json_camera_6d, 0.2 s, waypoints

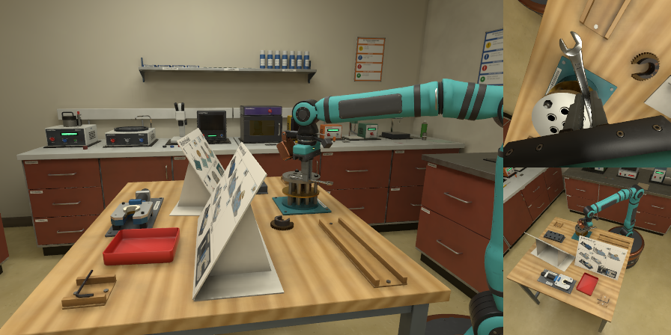R 193 34 1059, 4 96 28, -63 24 -74, 12. Base. Camera 1262, 0 -97 -23
{"arm": {"position": [0.193, 0.034, 1.059], "rotation": [0.779, 0.141, -0.611, -0.625, 0.242, -0.742], "gripper": 0.012}, "base": [0.000, 0.000, 0.000]}

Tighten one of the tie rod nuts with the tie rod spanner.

{"arm": {"position": [0.183, 0.036, 1.050], "rotation": [0.645, 0.172, -0.744, -0.762, 0.211, -0.612], "gripper": 0.000}, "base": [0.000, 0.000, 0.000]}
